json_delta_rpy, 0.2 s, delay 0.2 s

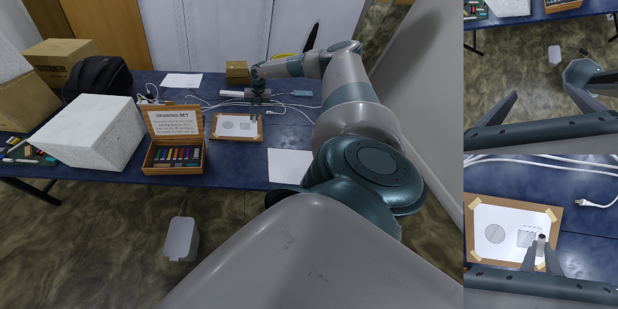R 555 -673 827, 0 0 -100, -74 -67 0, 20. L 372 414 1114, 21 -21 -95, -71 -70 0, 128. Base. Head -45 52. Camera 107 -53 1449, 44 -44 -79, -70 -71 0

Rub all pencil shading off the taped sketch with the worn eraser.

{"right": {"position": {"x": 0.1, "y": -0.2, "z": -12.8}, "grip": 0.11}}
